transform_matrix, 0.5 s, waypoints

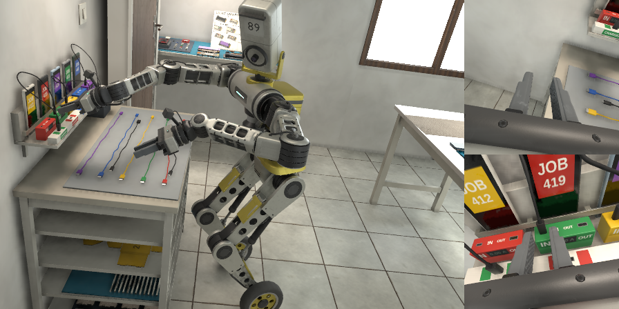R 740 -75 220, 85 -32 -42, -35 -94 1, 22. L 537 255 210, 88 -15 -45, -20 -98 -6, 26. Base. Camera 739 1366 792, -37 -81 -45, -93 36 13
right matrix: 0.398 -0.351 0.848 0.740 -0.143 -0.936 -0.320 -0.075 0.906 0.006 -0.423 0.220; gripper: 0.022
left matrix: 0.434 -0.199 0.878 0.537 -0.146 -0.978 -0.149 0.255 0.889 -0.063 -0.454 0.210; gripper: 0.026
base: 0.000 0.000 0.000

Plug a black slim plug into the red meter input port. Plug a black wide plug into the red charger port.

right matrix: 0.633 -0.131 0.763 0.641 0.063 -0.973 -0.220 -0.050 0.772 0.187 -0.608 0.222; gripper: 0.025
left matrix: 0.470 -0.449 0.760 0.545 -0.509 -0.841 -0.183 0.198 0.722 -0.301 -0.624 0.182; gripper: 0.023
